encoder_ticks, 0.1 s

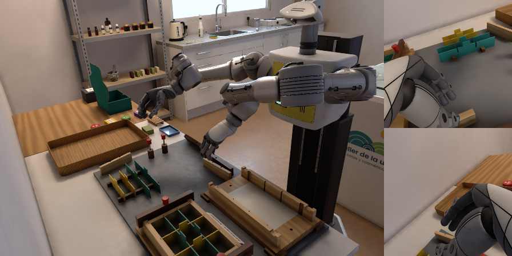R joints 49 63 -24 126 -150 100 -51, 648 -278 1023, 73 31 -61, 41 -91 2, 29, tips 15 28 134, 25 73 135, 7 74 135, -11 74 132. L joints 101 32 -91 119 -128 72 -48, 491 -84 879, 3 -34 -94, -100 -9 0, 19, tips 16 -33 134, 25 -69 135, 7 -68 136, -11 -69 131. Torso joints 619. Base. Camera 1070 687 1449, -49 -75 -43, -82 57 -6
2603,2766,1771,3484,338,3180,1470,29,15,28,134,25,73,135,7,74,135,-11,74,132,3196,2411,1015,3404,589,2872,1499,19,16,-33,134,25,-69,135,7,-68,136,-11,-69,131,619,0,0,2048

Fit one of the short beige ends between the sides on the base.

2570,2808,1789,3463,323,3175,1515,29,15,28,134,25,73,135,7,74,135,-11,73,131,3175,2396,1003,3397,562,2871,1509,20,15,-33,134,25,-68,136,7,-68,136,-11,-70,131,620,0,0,2048
